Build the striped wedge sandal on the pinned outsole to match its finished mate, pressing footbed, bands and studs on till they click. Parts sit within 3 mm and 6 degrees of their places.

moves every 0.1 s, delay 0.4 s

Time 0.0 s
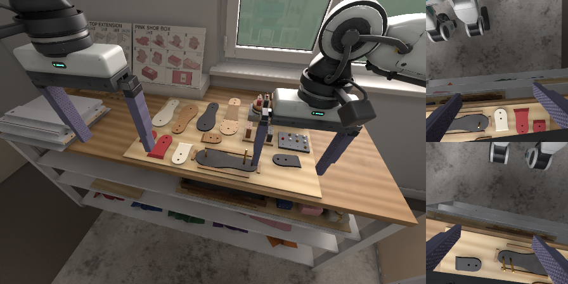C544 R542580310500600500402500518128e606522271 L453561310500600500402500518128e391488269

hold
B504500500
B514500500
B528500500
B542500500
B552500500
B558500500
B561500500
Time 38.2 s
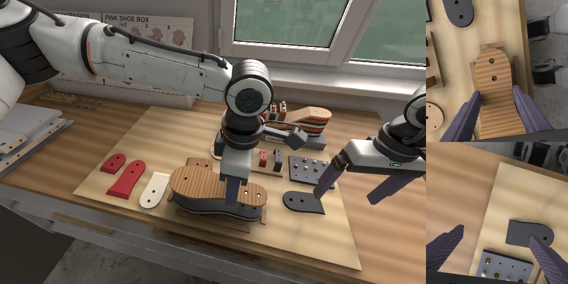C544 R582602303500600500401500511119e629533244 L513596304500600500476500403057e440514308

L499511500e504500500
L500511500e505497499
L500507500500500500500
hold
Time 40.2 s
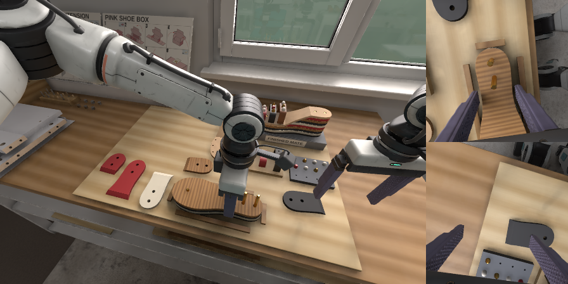C544 R582602303500600500401500511119e629532244 L513609304500600500476500403065e443512307

L470498511500518500500e470500495
L470499511500518501503e471499494
L470499511500518501500
L470499512500518501500
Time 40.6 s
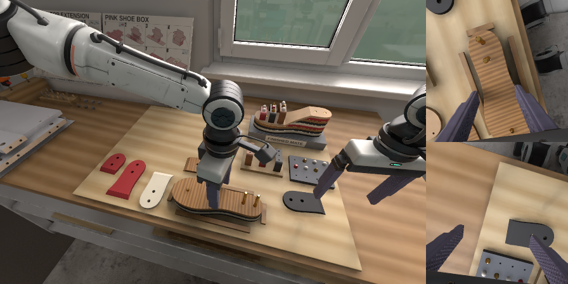C544 R582602303500600500401500511119e629533244 L503605308500600500457500410065e433511306

L470500511500518500500
L470500510500518500500
L471500511500517501500
L472500511500517501500
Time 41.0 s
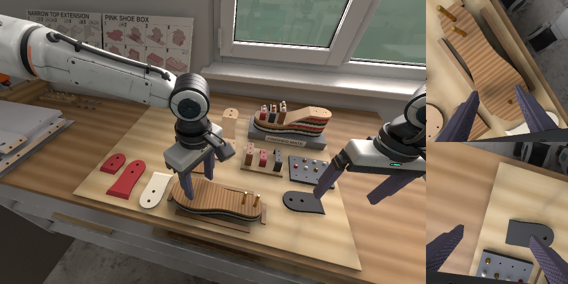C544 R582602303500600500401500511119e629533244 L490604313500600500434500424065e419512304

L472500511500517500500e479503489
L471500511500517500500e477502487
L470500511500518501500
L470500511500518501500
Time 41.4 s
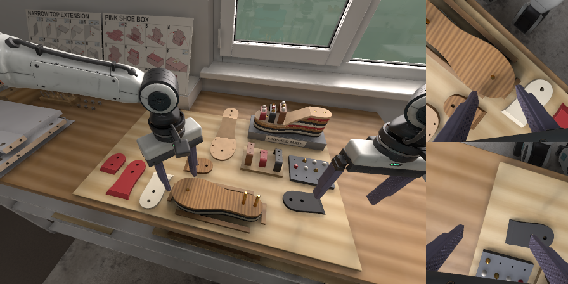C544 R582602303500600500401500511119e629533244 L477604317500600500417500445068e407515300

L470500511500518500500
L470500511500518500503
L470501511500518501500
L470501511500518501500
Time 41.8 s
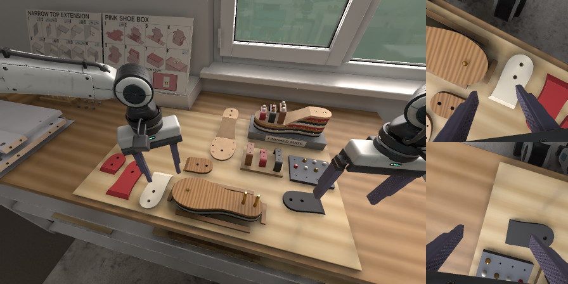C544 R582602303500600500401500511119e629533244 L465604322500600500405500468068e397517294

L470501511500518500500e486503487
L472501511501517500500
L476501510501515501500
L483502506500511501500
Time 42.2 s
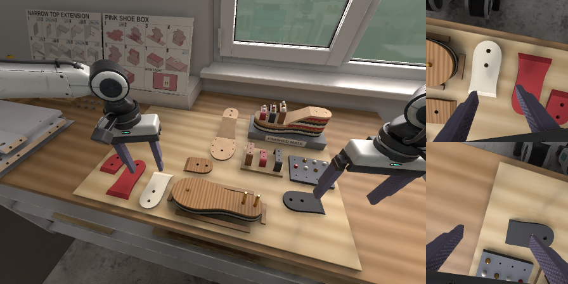C544 R582602303500600500401500511119e629533244 L453604326501600500400501491068e389520289

hold
hold
hold
L500500500
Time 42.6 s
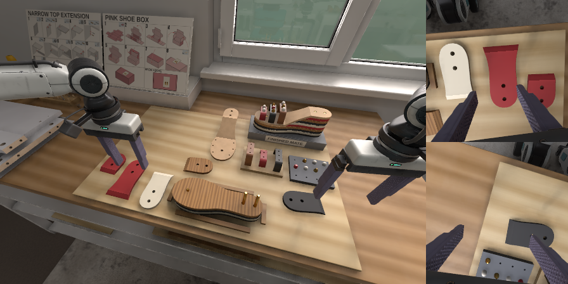C544 R582602303500600500401500511119e629533244 L439605331500600500402500520071e383522283

L500501500
L500507501
L500513500
L499518500
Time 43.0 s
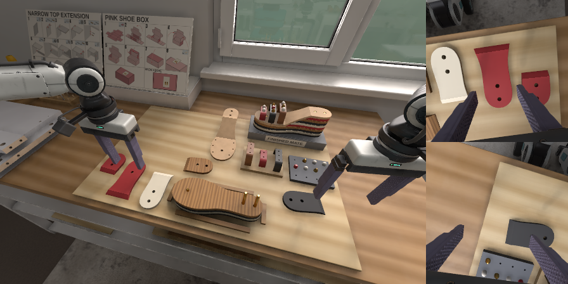C544 R582602303500600500401500511119e629533244 L438605332500600500403500524071e383523283

L499519501
L500518500
L500515500
L500509500
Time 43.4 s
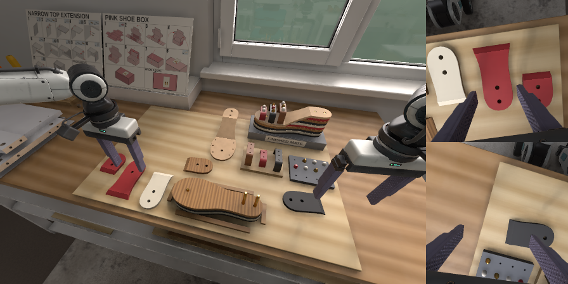C545 R582602303500600500401500511119e629533244 L437609332500600500403500524071e383523283

hold
hold
L500500500500500500460
L500500500500500500460
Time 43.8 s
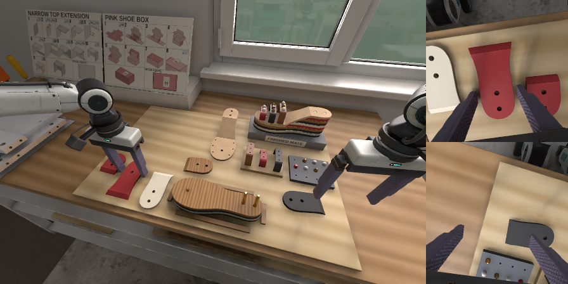C544 R582602303500600500401500511119e629533244 L437616332500600500403500524071e384526285

L500500500500500500460
hold
L500500500500500500460
L500500500500500500490
L500499500500500500490
L500494500500500500490
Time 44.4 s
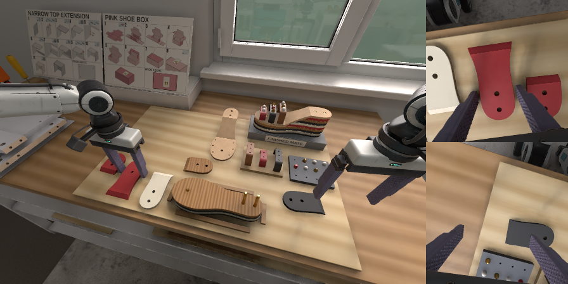C544 R582602303500600500401500511119e629533244 L437616332500600500403500524059e384526285

L502488499500501500500
L512485496500507500500e503492502
L523484492500513500500e509489507
L530485489500516500500e512489510
L533487488500517500500
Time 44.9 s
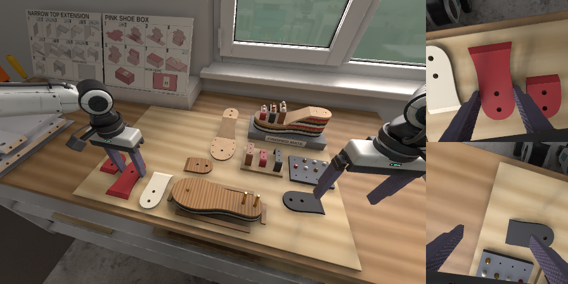C544 R582602303500600500401500511119e629533244 L437616332500600500403500524058e383526284

L534489488500518500500
L534490488499518500500
L534490488499518499500
L534490487500518499500e521491513
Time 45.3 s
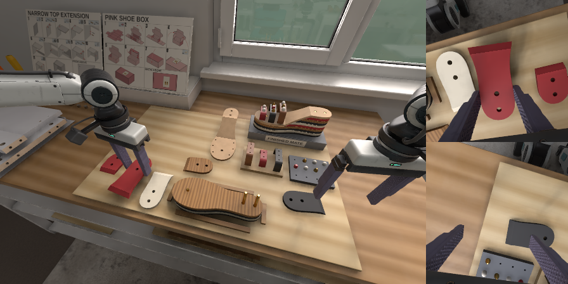C544 R582602303500600500401500511119e629532244 L444609330500600500407499536058e386522287

L534490488500518500500e522490513
L534491488500518500500e524491513
L534491488500518500500
L534490488500518499500
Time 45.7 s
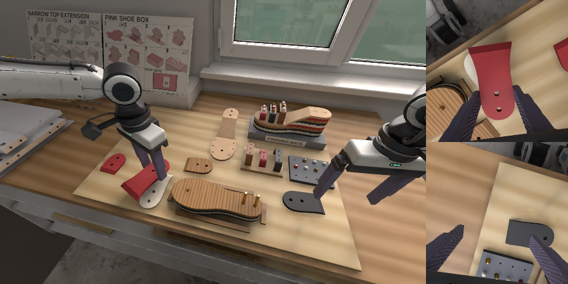C544 R582602303500600500401500511119e629533244 L461604324500600500422500563058e394519293

L533491488499518499500
L533492488500518500500
L534492488500518500500e530493509
L534491488500518499500e530493507
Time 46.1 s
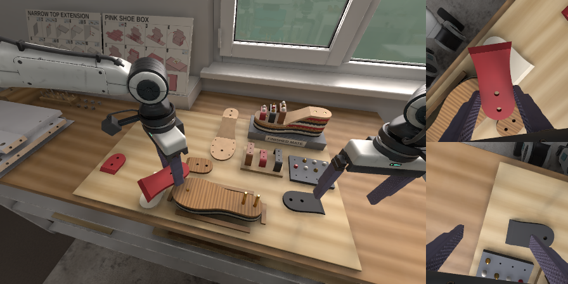C545 R582602303500600500401500511119e629533244 L475600318499600500442499582058e405515299

L534491488500518499500e530494506
L534492488500518500500
L534493488500518500500
L534494488500518500500
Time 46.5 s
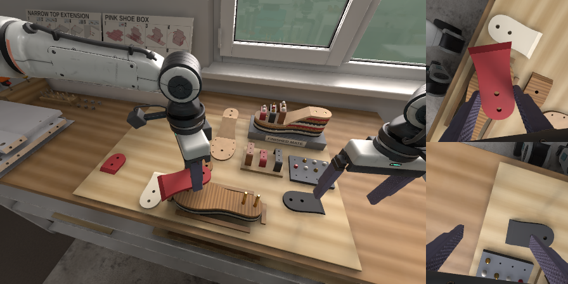C544 R582602303500600500401500511119e629532244 L490596313499600500467500594058e418513304

L533495488500518499500
L533497488500517499500
L528501490500514499500
L521504493500511500500e521503500
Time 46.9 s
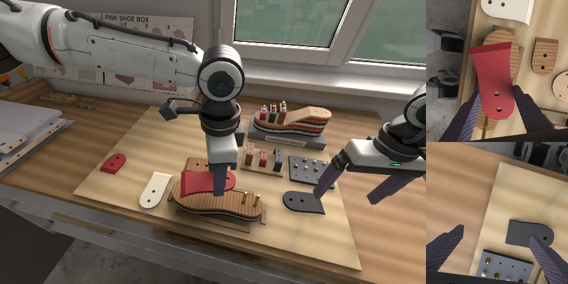C544 R582602303500600500401500511119e629532244 L503593309499600500490500600058e431511306

L511504496500506500500e511500499
hold
hold
hold
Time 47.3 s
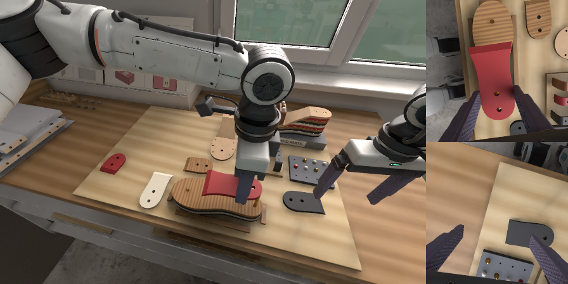C544 R582602303500600500401500511119e629532244 L519591303500600500518500598058e445513307

L500503500
L500506500
L500507500
L500508501
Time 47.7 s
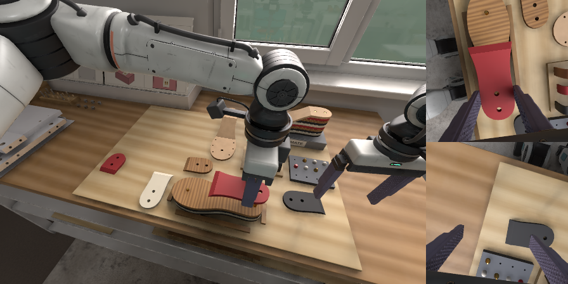C544 R582602303500600500401500511119e629532244 L522592302500600500524500597058e448512307

L500512500
L500517500
L500521500
L500522500
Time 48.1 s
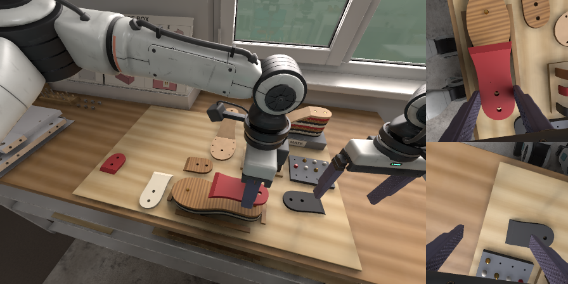C544 R582602303500600500401500511119e629532244 L521594302500600500524500597058e448513307

L500519500
L500514500e501504501
L500508500
hold
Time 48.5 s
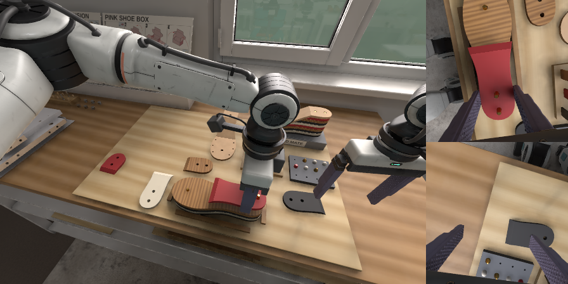C544 R582602303500600500401500511119e629532244 L521601302500600500524500597058e449517308

hold
hold
hold
L500500500500500500510
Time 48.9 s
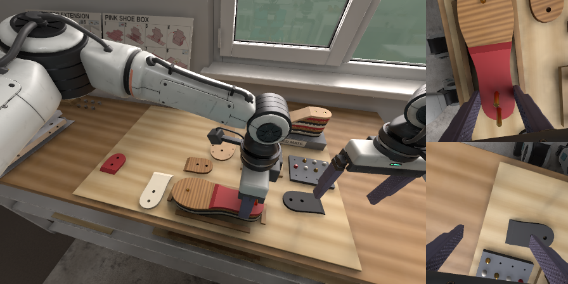C545 R582602303500600500401500511119e629532244 L521607302500600500524500597058e449520309

L500500500500500500509
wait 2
L500497500
L500491500
L494488501500504500500
L484490502500511500500
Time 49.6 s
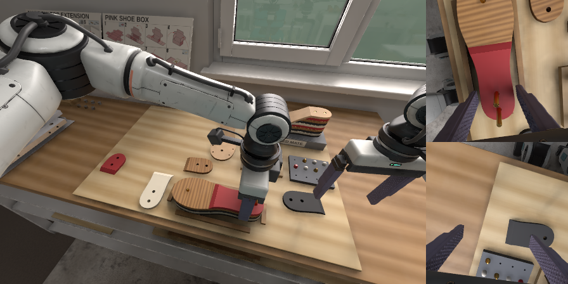C544 R582602303500600500401500511119e629533244 L521608302500600500524500597068e449520309

L476493504500516500500
L473496505500519500500
L473498505500519500500
L473499505500519500500e473499498
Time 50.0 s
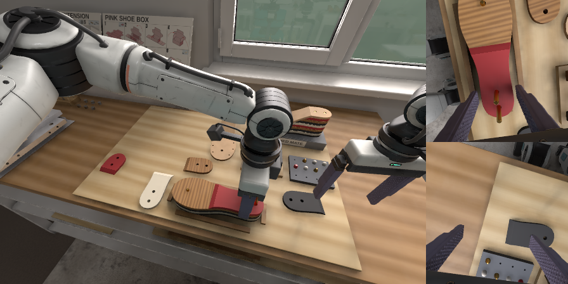C544 R582602303500600500401500511119e629533244 L521605302500600500526500597067e448519308

L472500505500519500500e473500497
L472500505500519501500e473500496
L473501505499519501500e474503496
L473501505499519500500e474502494
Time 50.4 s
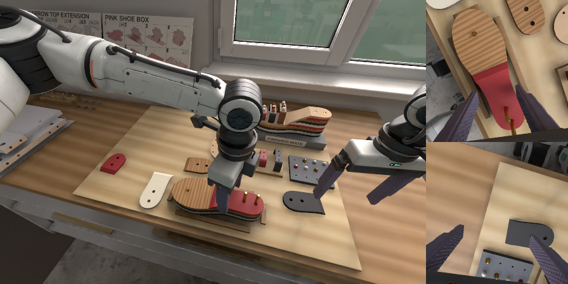C544 R582602303500600500401500511119e629533244 L510602304500600500550499586067e436519309

L473501504500519500503
L473501504500519500500
L473501505500519501500
L473501505500519501500
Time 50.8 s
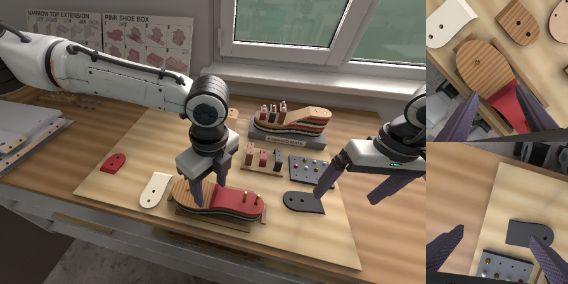C544 R582602303500600500401500511119e629532244 L499602306500600500570499571067e424519307

L473501505500519500500
L472501505500519500500
L472501505500519501500
L473501505500519501500e478501487
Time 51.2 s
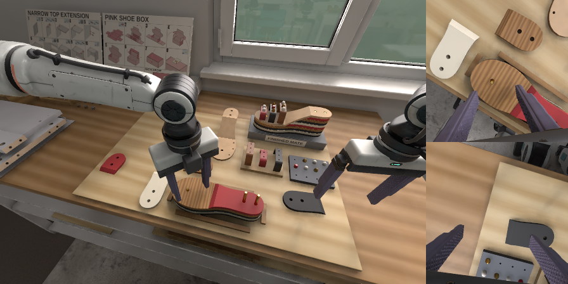C544 R582602303500600500401500511119e629532244 L486603308500600500589500545067e412520303

L473502505500519500500
L473502505500519500500
L474503504500518500500
L477503504500516500500
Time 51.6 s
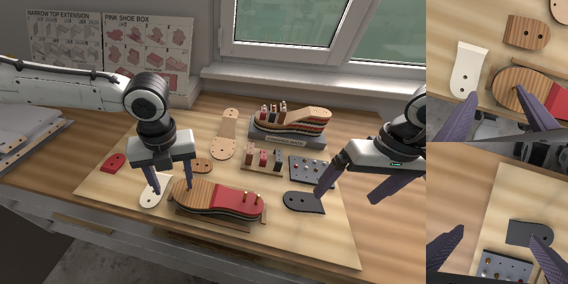C544 R582602303500600500401500511119e629532244 L474603310500600500598500517070e401522298

L483502503500512501500
L492501501
hold
L500500500500500500500
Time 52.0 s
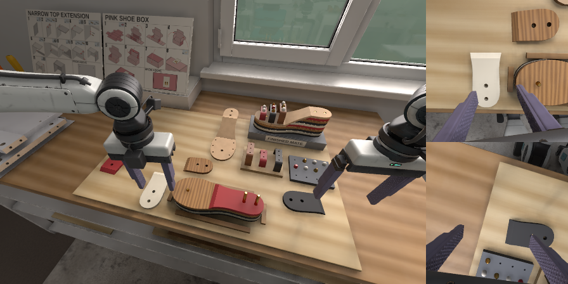C544 R582602303500600500401500511119e629533244 L462604312501600500599499489070e391524291

hold
hold
L500507500
L500514500
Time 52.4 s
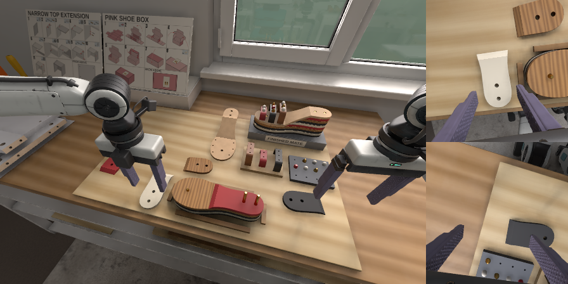C544 R582602303500600500401500511119e629533244 L458605313500600500598500478070e388525289

L499518501
L500519501
L500518500e501504502
L500515500e502502502
L500508501501501500500
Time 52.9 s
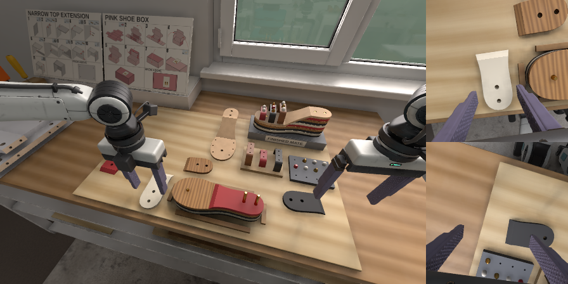C544 R582602303500600500401500511119e629533244 L458609313500600500598500479070e388527289

hold
hold
L500500500500500500460
L500500500500500500460
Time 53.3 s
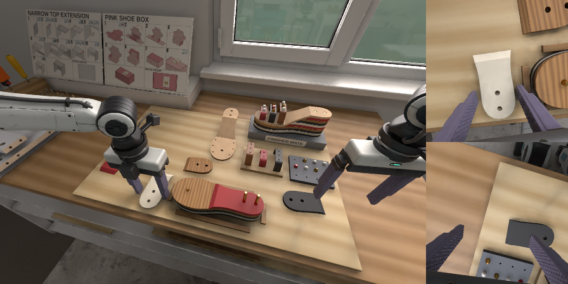C544 R582602303500600500401500511119e629532244 L458615313500600500598500479070e389529290

L500500500500500500460
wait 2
L500500500500500500490
L500499500500500500490
L500494500500500500490
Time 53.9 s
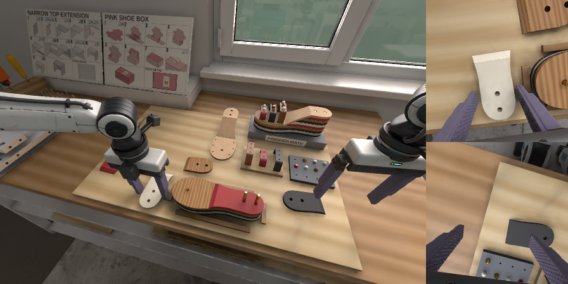C544 R582602303500600500401500511119e629532244 L458615313500600500597500478070e389529290

L501488500500499500500
L506478499500496500500
L512471497500492500500
L519473496499487500500
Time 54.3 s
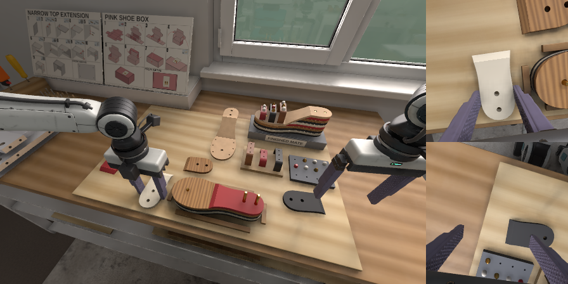C544 R582602303500600500401500511119e629532244 L458615313500600500597500478058e389529290

L523479496499483500500
L526484496500482500500
L527487495500482500500e521486513
L526490495500482500500
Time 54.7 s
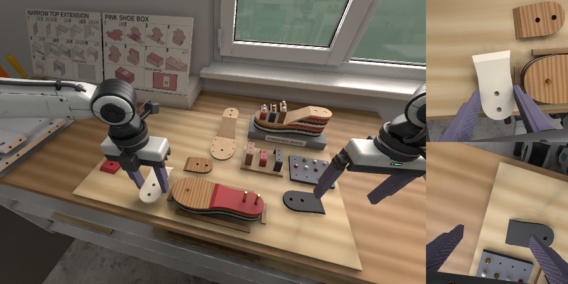C544 R582602303500600500401500511119e629532244 L460607313500600501599500484058e390525290

L526492495500482499500
L526493495500482499500
L526493495500482500500
L526494496500482500500
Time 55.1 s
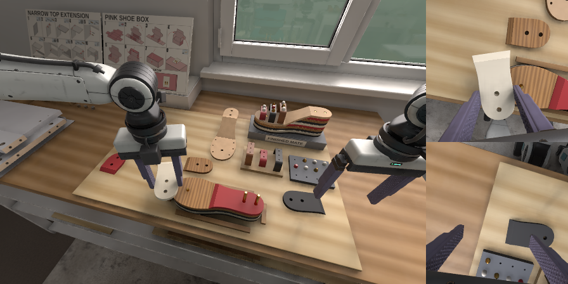C544 R582602303500600500401500511119e629533244 L472599311500600500599500514058e398521296

L526495496500482499500
L526495495500482499500
L526495495500482500500e527490506
L526496495500482500500
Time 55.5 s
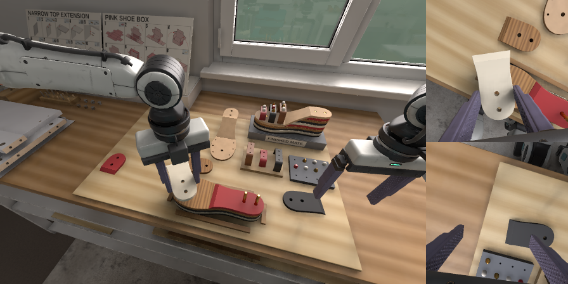C544 R582602303500600500401500511119e629532244 L482596309500600500593500537058e409517301

L526496496500482500500
L526496496500482499500
L526496495500482499500
L526497495500482500500
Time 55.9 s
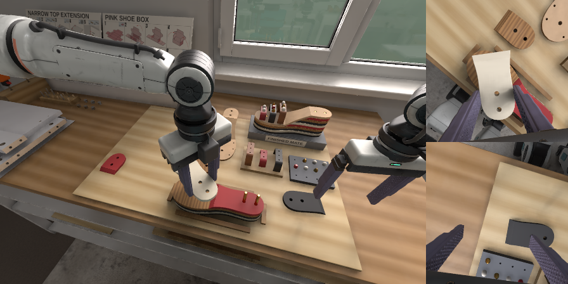C544 R582602303500600500401500511119e629532244 L495594307500600500577500563058e420514305

L526497496500482500500
L526498496500482500500e527493499
L525499496500482499500
L523501496500484499500
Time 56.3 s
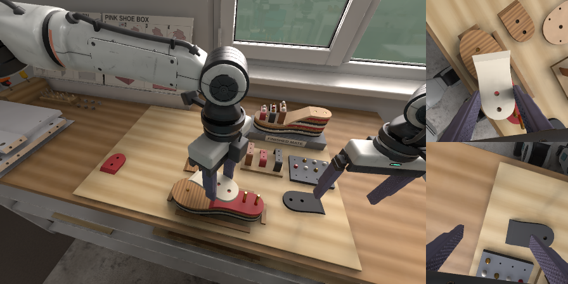C544 R582602303500600500401500511119e629532244 L506592305500600500557500582058e431512306

L519503496500487500500
L511503498500492500500
hold
L500500500
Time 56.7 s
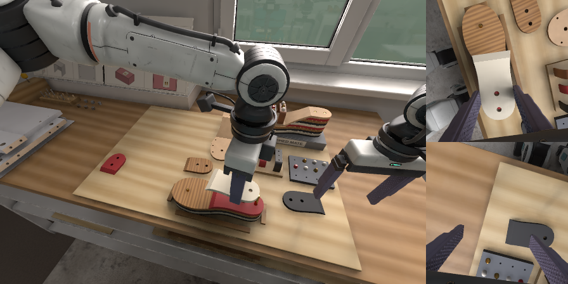C544 R582602303500600500401500511119e629533244 L516591303500600500536500593058e442510306

hold
hold
hold
L500503500
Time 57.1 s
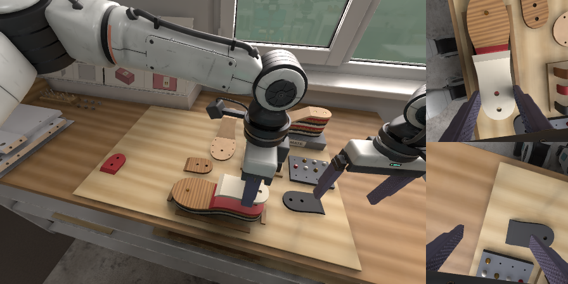C544 R582602303500600500401500511119e629533244 L521592302500600500524500597058e448510306

L500505500
L499507500
L499509500
L500516500
L500522500
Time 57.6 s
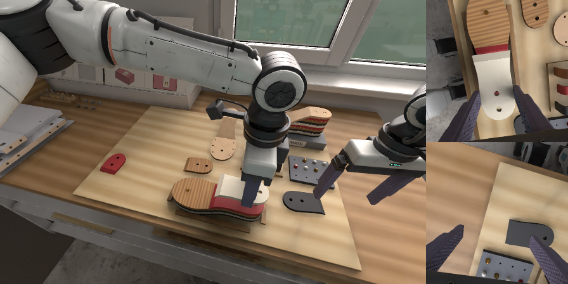C544 R582602303500600500401500511119e629533244 L521593302500600500524500597058e448510306

L500523500e505509502
L500519500e505506501
L500511500
L500504500
